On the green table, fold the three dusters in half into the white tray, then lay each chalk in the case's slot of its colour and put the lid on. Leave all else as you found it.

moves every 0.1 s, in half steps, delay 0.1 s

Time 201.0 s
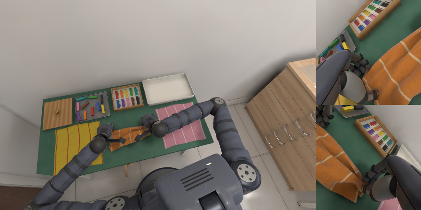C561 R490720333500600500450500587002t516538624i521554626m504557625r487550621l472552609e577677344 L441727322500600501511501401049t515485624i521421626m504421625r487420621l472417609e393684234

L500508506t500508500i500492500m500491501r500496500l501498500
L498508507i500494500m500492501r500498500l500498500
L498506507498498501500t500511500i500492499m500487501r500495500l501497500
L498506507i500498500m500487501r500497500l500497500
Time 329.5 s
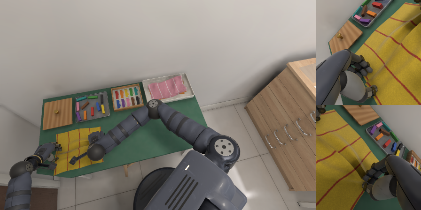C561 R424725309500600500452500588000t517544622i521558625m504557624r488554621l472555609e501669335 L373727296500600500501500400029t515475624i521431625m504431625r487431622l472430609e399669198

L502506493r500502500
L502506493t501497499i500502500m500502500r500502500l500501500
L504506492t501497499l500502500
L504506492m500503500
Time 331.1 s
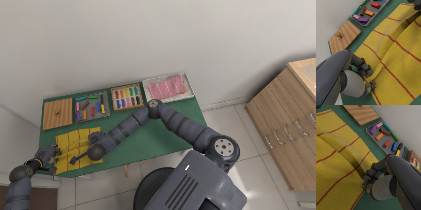C561 R424725309500600500452500588000t517544622i521558625m504557624r488554621l472555609e501669335 L374727292500600500501500400016t515466624i521439626m504430625r487443622l472441609e399669194

Lt500496499i500505499l500499500
Lt500495498i500506498
L500502500t501491497i500508497m500503499
L500500500t501489496i499509497m500504499l500501500
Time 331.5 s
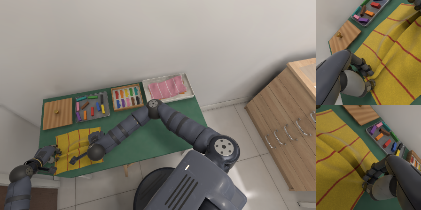C561 R424725309500600500452500588000t517544622i521558625m504557624r488554621l472555609e501669335 L374727292500600500501500400011t515462623i521441626m504431625r487442622l472440609e399669194

hold
L500498500
Li500506498r500501500
Lt501492497
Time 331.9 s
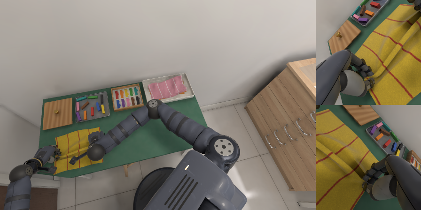C561 R424725309500600500452500588000t517544622i521558625m504557624r488554621l472555609e501669335 L374727292500600500501500400004t516459622i520444625m504435624r487442622l472440609e399669194

hold
R500500500
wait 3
R500498500 L501498502
hold
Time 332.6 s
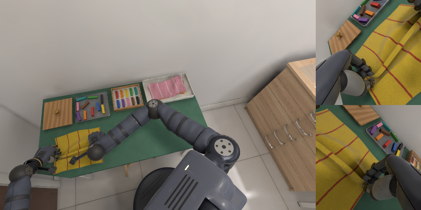C561 R424725309500600500452500588000t517544622i521558625m504557624r488554621l472555609e501669335 L374726292500600500501500400004t516458622i521444625m504435624r487443622l472440609e399669194

R500496500 L500496500
R500496500e502508499 L502494499
R499494498e499504498 L503490501
R499494498 L501490502
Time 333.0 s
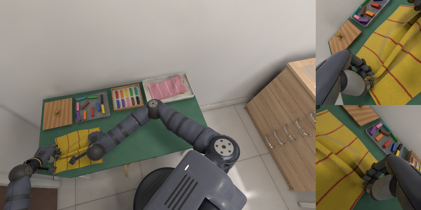C561 R424724309500600500452500588000t517544622i521558625m504557624r488554621l472555609e501669335 L375726292500600500501500400004t516458622i521444625m504435624r487443622l472440609e399669194

R500492500 L501490502
R500492500 L501490502
R500492500 L501490502
R499494498 L503492501
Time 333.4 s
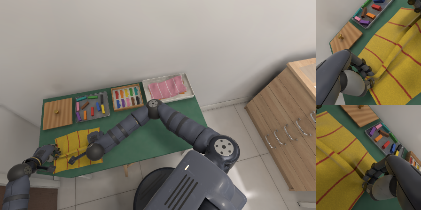C561 R424723309500600500452500588000t517544622i521558625m504557624r488554621l472555609e501668335 L375724293500600500501500400004t516458622i521444625m504435624r487443622l472440609e399668194

R499494498 L502492499
R500492500 L500490500
R500492500 L501490502
R498494501 L501490502
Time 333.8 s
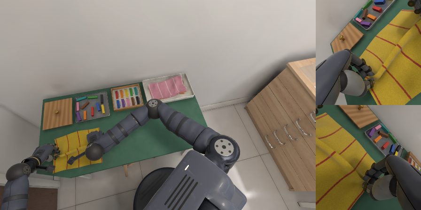C561 R424721309500600500452500588000t517544622i521558625m504557624r488554621l472555609e501667335 L375722293500600500501500400004t516458622i521444625m504435624r487443622l472440609e398667194

R499494498 L501492502
R499494498 L501492502
hold
hold
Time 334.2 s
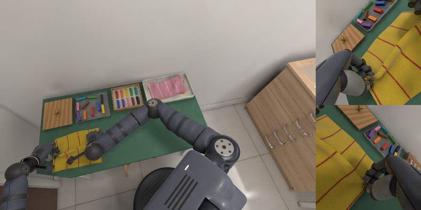C561 R423720308500600500452500588000t517544622i521558625m504557624r488554621l472555609e501667335 L375720293500600500501500400004t516458622i521444625m504435624r487443622l472440609e398667195

hold
R500496500 L500496500
R500490500 L500490500
R502484499 L500484500
